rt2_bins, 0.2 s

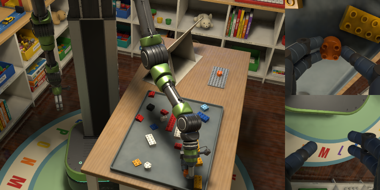R -78 -253 541, 38 8 -92, 90 19 38, 45, tips 0 -32 145, 12 30 147, -12 30 147. L 657 420 820, 0 0 -100, 100 7 0, 22, tips 0 19 144, 12 -21 147, -12 -20 146. Base. Camera 1506 174 1989, -76 5 -65, 5 100 1

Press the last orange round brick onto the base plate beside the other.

0 128 128 128 128 128 128 163 128 128 128 128 128 128 128 128 128 128 127 148 128 128 128 241 128 128 128 128 128 128 128 128 128 128 128 128
